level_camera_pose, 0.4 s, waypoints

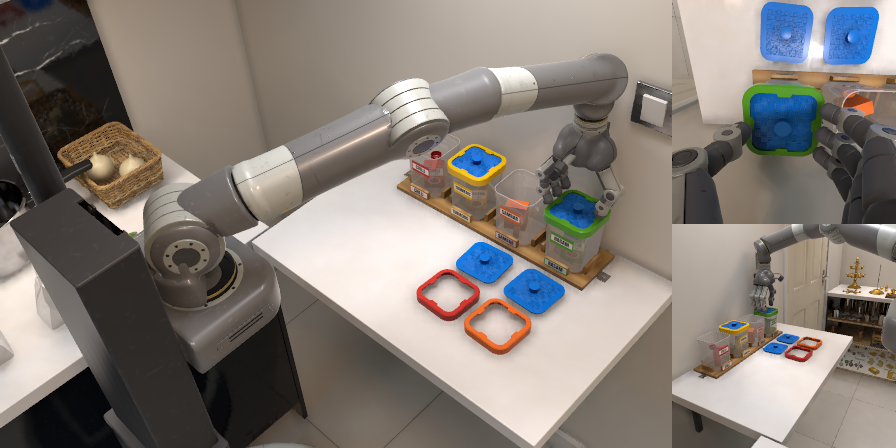R 377 1017 1131, 0 100 0, -68 -1 73, 77, tips 0 -51 176, 30 50 179, 0 49 179, -30 50 179. Camera 1193, -8 67 74, 99 11 0
R594754533500600500432499573077t500500500i500500500m500500500r500500500

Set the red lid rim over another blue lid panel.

R594753533500600500432500573082t500496500i500503499m500504500r500504499
